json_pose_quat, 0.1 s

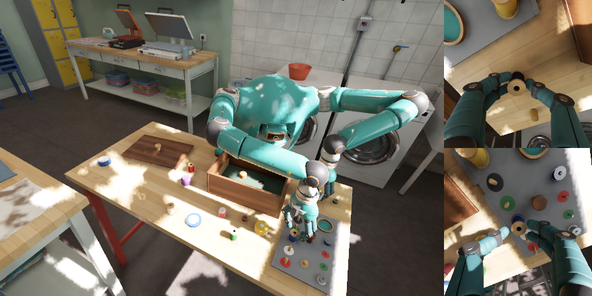R 595 -61 62, 3 1 -100, 87 49 3, 29, tips 0 -24 146, 12 22 147, -12 23 147. L 422 102 30, 2 1 -100, -91 -42 -3, 21, tips 0 20 146, 12 -18 147, -12 -19 146. Base. Camera 986 -364 679, -81 11 -58, 11 99 3
{"right": {"position": [0.595, -0.061, 0.062], "rotation": [0.009, 0.503, 0.864, 0.013], "gripper": 0.029, "thumb": [0.000, -0.024, 0.146], "index": [0.012, 0.022, 0.147], "middle": [-0.012, 0.023, 0.147]}, "left": {"position": [0.422, 0.102, 0.030], "rotation": [0.011, -0.844, 0.536, -0.007], "gripper": 0.021, "thumb": [0.000, 0.020, 0.146], "index": [0.012, -0.018, 0.147], "middle": [-0.012, -0.019, 0.146]}, "base": [0.000, 0.000, 0.000]}

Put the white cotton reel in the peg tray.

{"right": {"position": [0.589, -0.078, 0.084], "rotation": [0.009, 0.504, 0.864, 0.012], "gripper": 0.031, "thumb": [0.000, -0.025, 0.146], "index": [0.012, 0.023, 0.147]}, "left": {"position": [0.426, 0.098, 0.044], "gripper": 0.004, "thumb": [0.000, 0.009, 0.142], "index": [0.012, -0.010, 0.144], "middle": [-0.012, -0.012, 0.144]}}
